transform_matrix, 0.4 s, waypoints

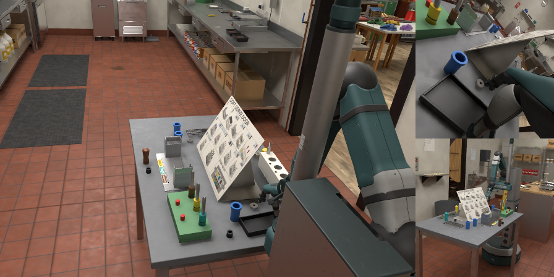R 53 467 918, 6 1 -100, -7 100 0, 96, tips 15 -12 123, 21 106 124, 4 106 125. Base. Camera -466 -368 1714, 27 83 -49, 96 -27 7
matrix: -0.996 -0.071 0.061 0.053 -0.070 0.997 0.008 0.467 -0.062 0.004 -0.998 0.918; gripper: 0.096; thumb: 0.015 -0.012 0.123; index: 0.021 0.106 0.124; middle: 0.004 0.106 0.125
base: 0.000 0.000 0.000

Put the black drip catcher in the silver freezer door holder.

matrix: -0.996 -0.069 0.063 0.052 -0.069 0.998 0.008 0.467 -0.063 0.004 -0.998 0.884; gripper: 0.094; thumb: 0.015 -0.008 0.124; index: 0.021 0.100 0.126; middle: 0.004 0.101 0.125
